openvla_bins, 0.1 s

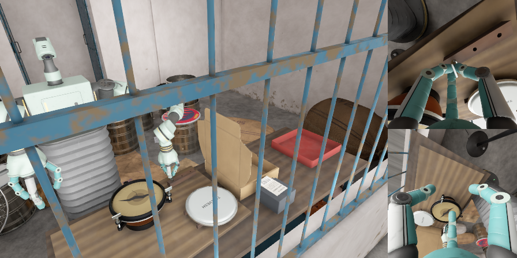R -438 187 684, 6 89 46, -48 -38 79, 74, tips 0 -45 146, 39 22 147, -39 22 147. L -115 225 1178, 7 87 49, 82 -33 46, 0, tips 0 13 146, 5 -2 145, -5 -4 146. Base. Camera 822, -6 -88 -46

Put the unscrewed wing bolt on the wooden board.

128 128 128 128 128 128 133 128 128 128 128 128 128 128 128 128 128 127 128 128 128 128 0 128 128 128 130 127 128 126 127 128 128 128 128
